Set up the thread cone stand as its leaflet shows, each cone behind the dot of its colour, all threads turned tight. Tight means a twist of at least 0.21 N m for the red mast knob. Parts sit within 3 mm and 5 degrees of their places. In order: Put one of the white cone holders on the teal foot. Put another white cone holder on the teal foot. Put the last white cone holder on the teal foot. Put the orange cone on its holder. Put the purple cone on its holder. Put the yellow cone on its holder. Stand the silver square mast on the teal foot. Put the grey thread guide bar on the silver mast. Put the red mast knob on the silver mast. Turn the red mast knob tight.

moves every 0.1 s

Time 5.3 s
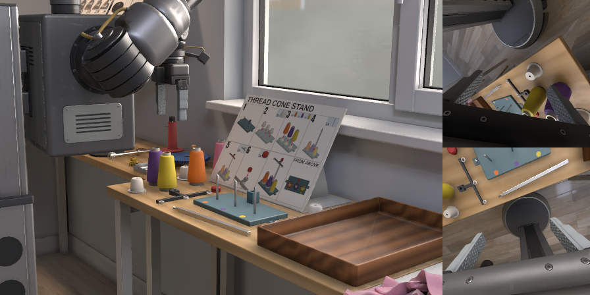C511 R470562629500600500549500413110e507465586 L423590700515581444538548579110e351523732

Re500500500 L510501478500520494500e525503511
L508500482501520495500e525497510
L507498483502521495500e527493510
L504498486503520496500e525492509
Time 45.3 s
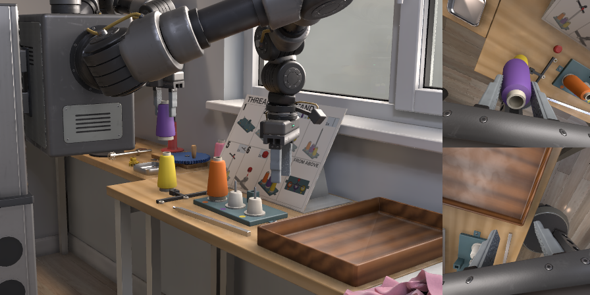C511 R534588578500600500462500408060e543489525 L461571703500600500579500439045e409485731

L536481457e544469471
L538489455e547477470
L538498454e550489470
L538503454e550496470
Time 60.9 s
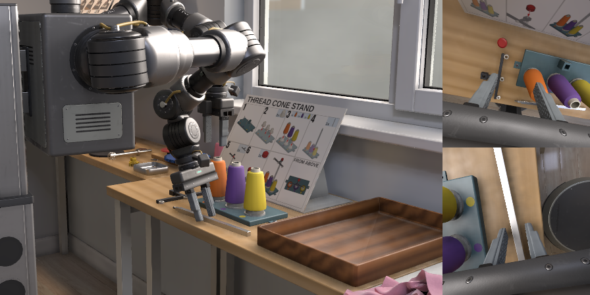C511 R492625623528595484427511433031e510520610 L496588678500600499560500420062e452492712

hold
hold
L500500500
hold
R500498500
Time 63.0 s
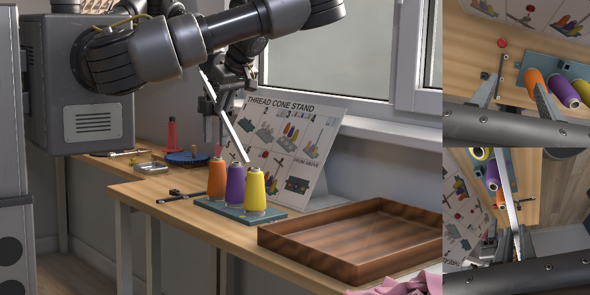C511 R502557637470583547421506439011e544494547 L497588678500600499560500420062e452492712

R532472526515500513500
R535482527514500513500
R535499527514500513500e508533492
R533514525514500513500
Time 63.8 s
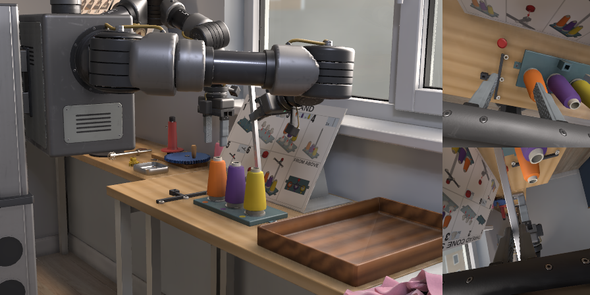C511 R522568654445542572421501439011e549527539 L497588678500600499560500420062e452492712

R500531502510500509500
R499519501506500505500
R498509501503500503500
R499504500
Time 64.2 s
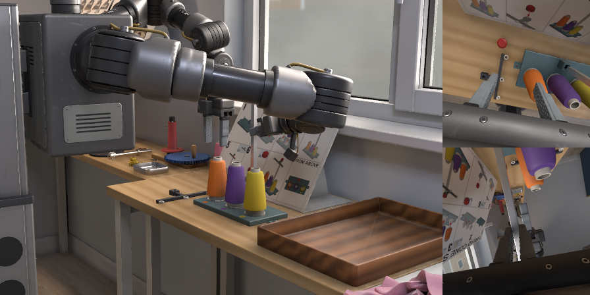C511 R522575654442531575421500439011e548540538 L497588678500600499560500420062e452492712

R499501500
R500500500
hold
hold
R500501500501500500500
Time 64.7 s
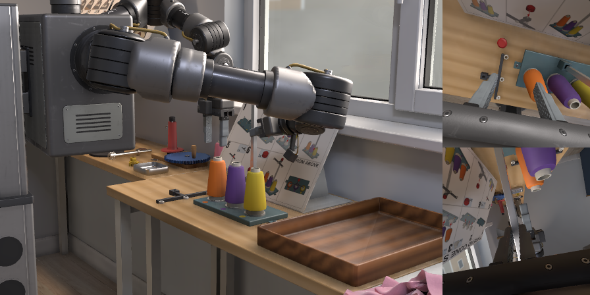C511 R522576654442531575421500439011e548541538 L497588678500600499560500420062e452492712

R500503499
R500505499
R500505500
R500505500
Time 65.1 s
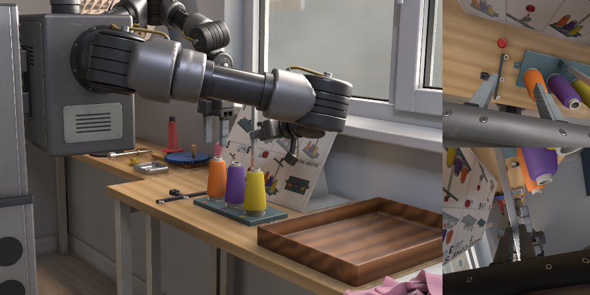C511 R522578654442531576421500439011e548542538 L497588678500600499560500420062e452492712

R500506500
R500507500
R500506500
R500505500
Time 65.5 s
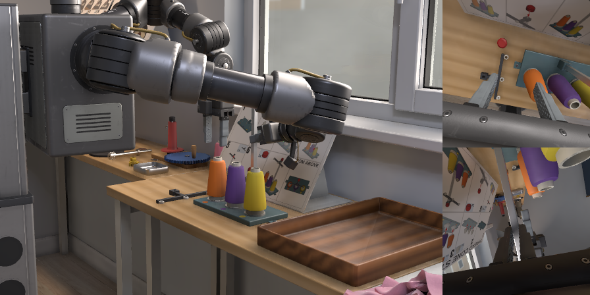C511 R522580654442531576421500439011e547543538 L497588678500600499560500420062e452492712

R500505500
R500505500
R500506500
R500506500
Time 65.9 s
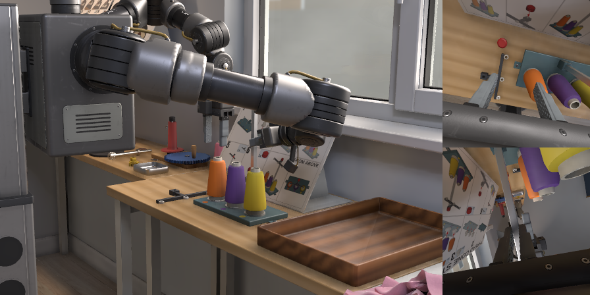C511 R522583654442531576421500439011e547544539 L497588678500600499560500420062e452492712

R500506500
R500506500
R500506500
R500505500
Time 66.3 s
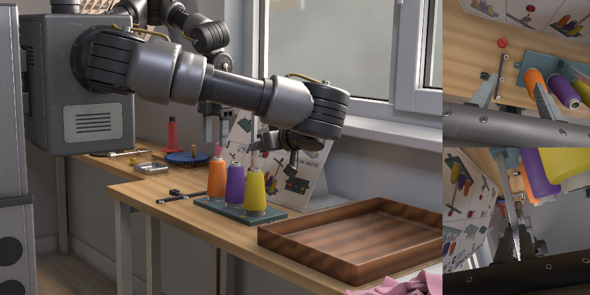C511 R522585654442531576421500439011e547546539 L497588678500600499560500420062e452492712

R500504500
R500504500
hold
hold
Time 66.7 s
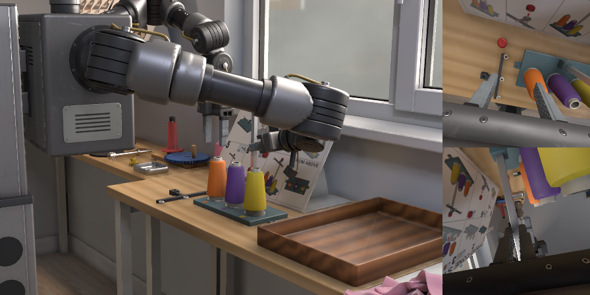C511 R522585654442530576421500439011e547546539 L496588678500600499560500420062e452492712

R500500500
hold
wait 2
R500500500
hold
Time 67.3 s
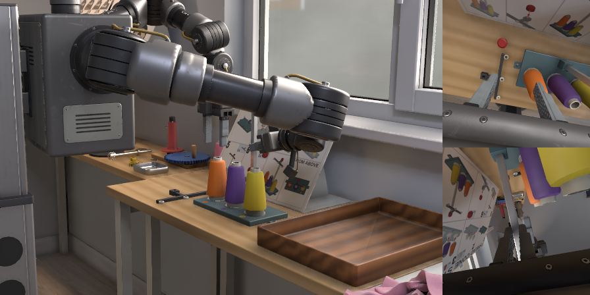C511 R522585654442531576421500439011e547546539 L496588678500600499560500420062e452492712

R500501500499500500523
hold
hold
R500500500
hold
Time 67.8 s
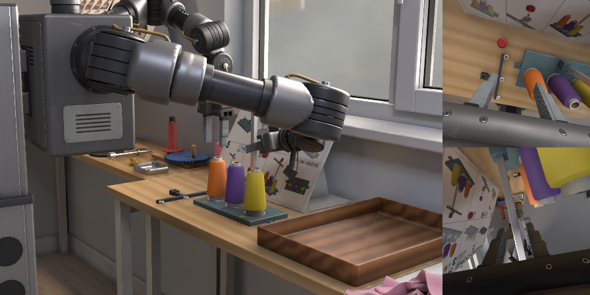C511 R522586654442531575421500439034e547546539 L497588678500600499560500420062e452492712

hold
R502499496 L499501500500498500484
R507500490 L496502501500495500500
R513500482498500498500 L493504502500491500500
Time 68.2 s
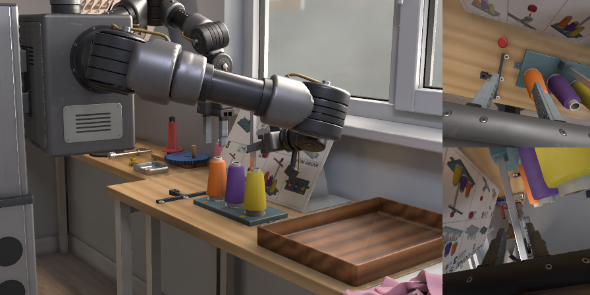C511 R524585652442531575421500439034e547546538 L496589679500600499563500422050e452492712

R518501475495500496500 L489507502500486500500
R518502471490500493500 L486509503500482500500
R515503470487500490500 L485509503500480500500
R513503470485500488526 L485509504500479500500
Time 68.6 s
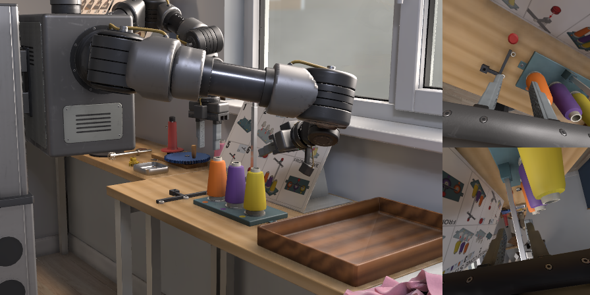C511 R531586641446545571420500440034e549537531 L491592680500600499580500439046e449495716

R512503471484500488500 L485510503500480500500
R512503471483500488500 L485510504500480500500
R512502470484499488500 L485510504500480500500
R512502469484499488500 L484510504500479501500e493505507
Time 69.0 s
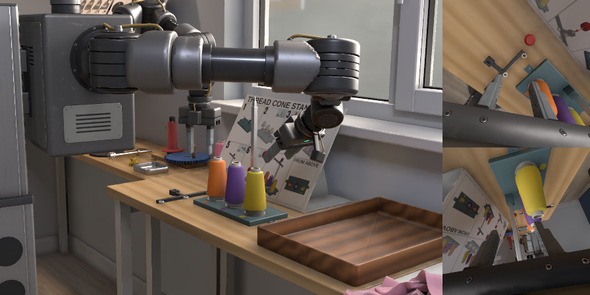C511 R536588629456568558420500440060e550523528 L485596681500600499594500465046e446500720

R512502470484500488500 L485510503500480500500
R512501470484500488500 L485509503500480500500
R512501469483500488500 L485510504500480500500
R512501470484500488500 L485510504500480500500
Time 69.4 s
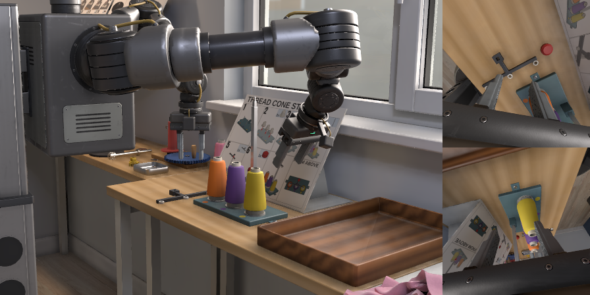C511 R541588616469586541420500440060e549512528 L479600683500600499600500494046e442502723

R512501469484500488500 L485511504500480500500
R512501469484500489500 L486511503500480501500
R513500469483499488500e496476512 L487512503500480501500
R513500470484499488500e495477514 L487513503500480500500
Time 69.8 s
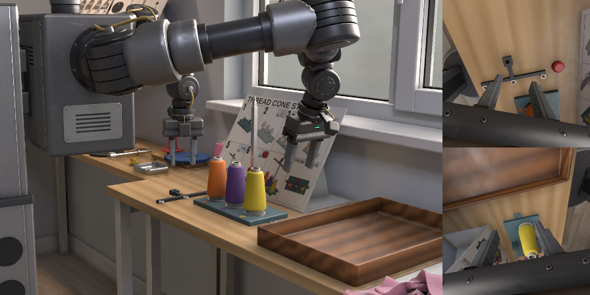C511 R546589603485597520420500440060e548503530 L473605684499600499597501523046e439507726

R512499471484500489500 L488513503500480500500
R509499475487500491500 L489514502500480500500
R508499481490500493500 L491515502500480500500e498510502
R505500489494500495500 L494513501501483500500
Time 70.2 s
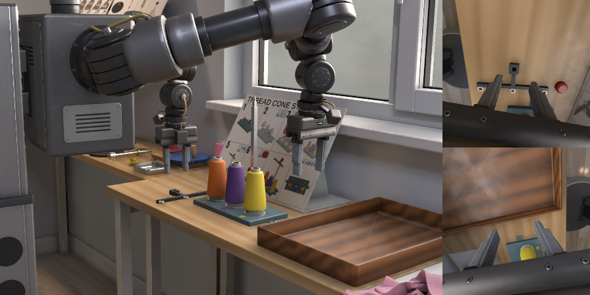C511 R551588593498600502420500439060e546497534 L468611685500600499587500550046e437511728

R502500495 L497509500500488500500
L498506500500493500500
L499503500500497500500
hold
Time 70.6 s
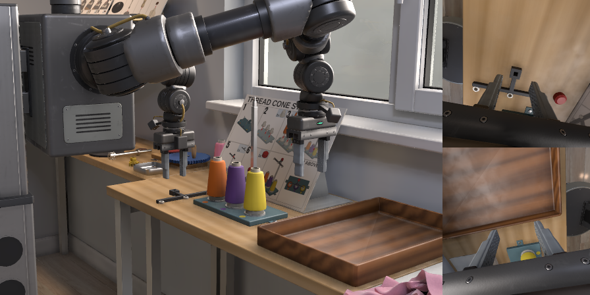C511 R551588591500600500420500440060e546496535 L467614685500600500580500560046e437514728

hold
L500507500
L500515500
L499522500500499500500
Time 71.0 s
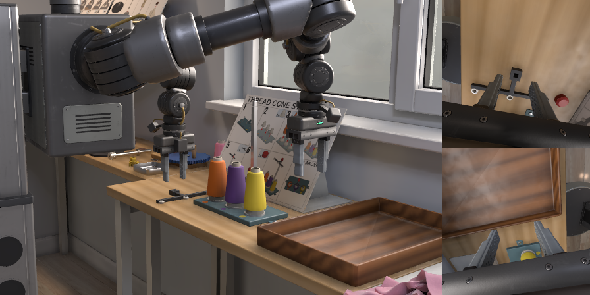C511 R551588591500600500420500440060e546496535 L467617685500600500580500560046e438516728

L499524500
L499522500
L499516499
L500508499
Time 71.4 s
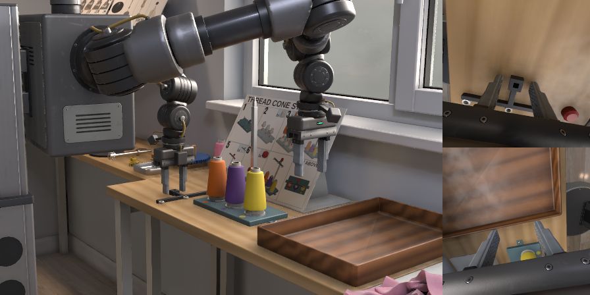C511 R551588591500600500420500440060e546496535 L467626685500600500579501561046e439523728

L500502500
hold
L500500500500500500460
L500500500500500500460
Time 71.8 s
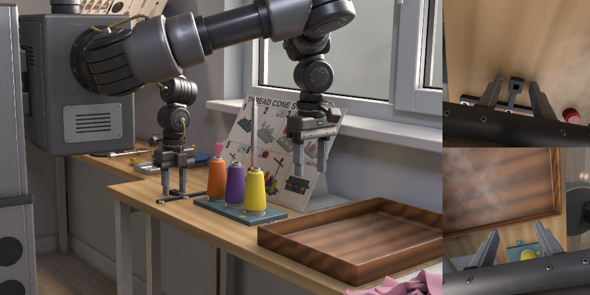C511 R551588591500600500420500440060e546496535 L467626685500600500579500561044e439524728

L500500500500500500460
L500500500500500500463
hold
hold
L500498500
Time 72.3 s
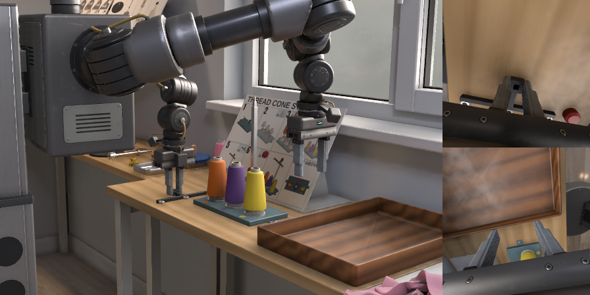C511 R551588591500600500420500440060e546496535 L467626685500600500579500561021e439524728

L500493500500501500500
L500485500500503500500
L500474499500509500500
L501466498500514500500e499469499
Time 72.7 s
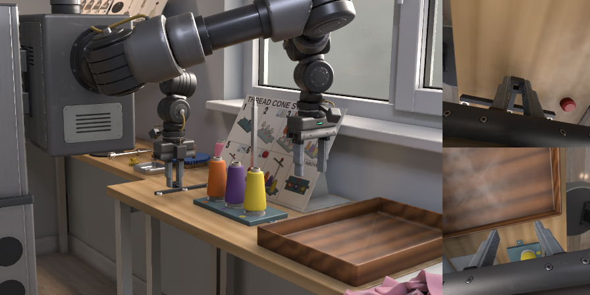C511 R551588591500600500420500440060e546496535 L467619685500600500584500554021e438519728

L503461497500518500500e500466496
L505460496500519500500
R500500500 L507461494500519500500
L508461493500518500500
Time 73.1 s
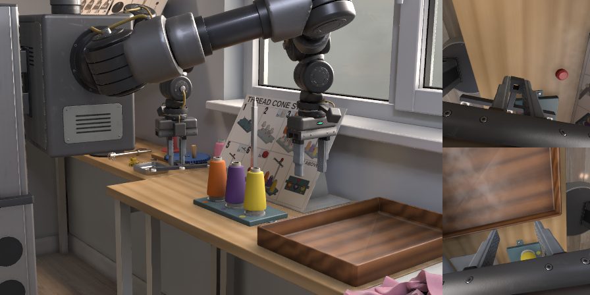C511 R551588591500600500420500440060e546496535 L469602683500600500596500529021e437506727

L510462491500519500500
L512463489500519500500
L514464488500519501500e507470486
L516465487500519501500e508471484
